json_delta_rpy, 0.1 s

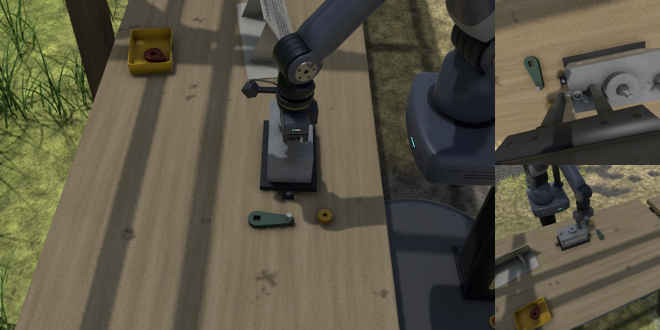R 439 162 107, 0 0 -100, 10 -100 0, 47. Base. Camera 471 964 958, 5 -66 -75, -100 -6 -1

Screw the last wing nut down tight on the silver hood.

{"arm": {"position": {"x": -0.4, "y": -0.1, "z": -0.4}, "rotation": {"roll": 0.0, "pitch": 0.0, "yaw": 0.8}, "grip": 0.08}}
